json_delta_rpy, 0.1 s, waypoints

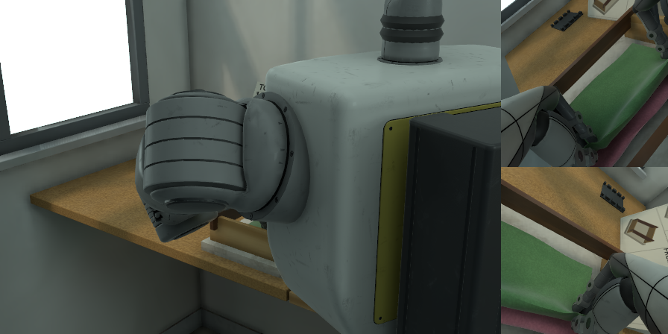R 747 -356 71, -23 -11 -97, 96 15 -25, 2, tips 15 30 134, 24 48 133, 7 49 134, -11 46 60. L 661 -167 70, -23 -11 -97, -96 -15 24, 2, tips 15 -31 134, 25 -50 134, 7 -50 135, -11 -47 60. Base. Camera -483 467 672, 84 -43 -33, -46 -89 -2

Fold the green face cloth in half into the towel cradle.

{"right": {"position": {"x": 0.1, "y": 0.4, "z": 0.1}, "rotation": {"roll": -0.1, "pitch": 0.0, "yaw": 0.0}, "grip": 0.00, "thumb": {"thumb_x": 1.0, "thumb_y": 9.0, "thumb_z": -2.5}, "index": {"index_x": 1.0, "index_y": 4.5, "index_z": 1.5}, "middle": {"middle_x": -0.5, "middle_y": 3.5, "middle_z": -0.5}, "ring": {"ring_x": 0.0, "ring_y": -0.5, "ring_z": 3.0}}, "left": {"position": {"x": 0.7, "y": 0.0, "z": -0.3}, "grip": 0.00, "thumb": {"thumb_x": 0.5, "thumb_y": -8.5, "thumb_z": -2.5}, "index": {"index_x": 0.0, "index_y": -2.5, "index_z": 0.0}, "middle": {"middle_x": -0.5, "middle_y": -2.5, "middle_z": -1.0}, "ring": {"ring_x": 0.0, "ring_y": 1.0, "ring_z": 3.0}}, "base": {"forward": -0.7, "left": -0.4, "turn_left": 0.0}}
